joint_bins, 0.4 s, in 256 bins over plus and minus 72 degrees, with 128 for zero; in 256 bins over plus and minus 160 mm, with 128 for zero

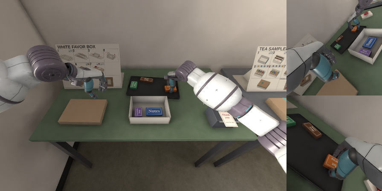R joints 75 39 -53 94 34 -70 42, 837 -193 805, 0 0 -100, 100 4 0, 43, tips 22 26 153, 30 89 154, 6 89 154. L joints 87 67 -60 128 60 -66 35, 630 221 966, 1 0 -100, -90 44 -1, 31, tips 21 -33 153, 30 -84 154, 6 -84 155. Torso joints 430. Base. Head 0 47. Camera 218 0 1383, 68 0 -73, 0 -100 0

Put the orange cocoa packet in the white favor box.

130 129 130 132 130 123 128 60 128 128 128 128 128 129 128 128 128 128 128 128 128 128 128 128 66 128 128 128 128 128 128 128 128 128 128 128 128 128 128 128
